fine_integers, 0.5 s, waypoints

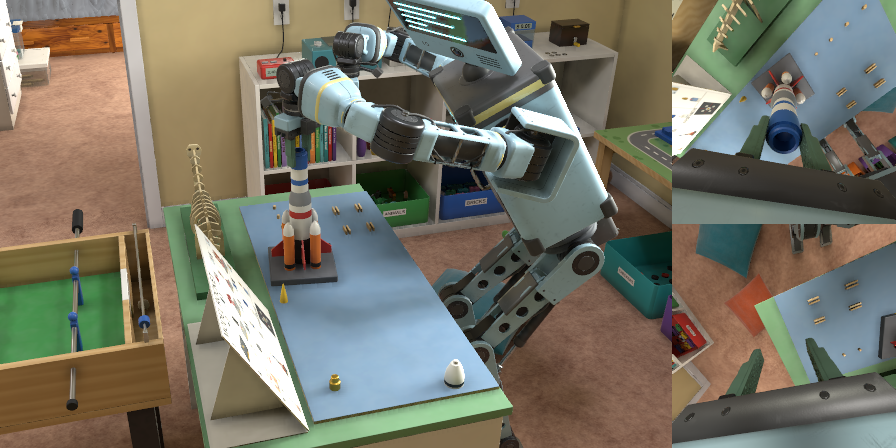R 418 -302 270, 0 0 -100, 0 100 0, 59. L 581 105 319, 0 0 -100, -73 -68 1, 40. Base. Camera 652 1841 1096, -8 -87 -48, -100 9 0
41755,-30188,27040,-63,31388,-60,5942,58149,10461,31859,28743,-12544,-11,4049,0,0,0

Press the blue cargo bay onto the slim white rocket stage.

41723,-30189,27019,-64,31381,-78,5942,58145,10449,31333,28732,-12539,-24,5949,-7,26,2
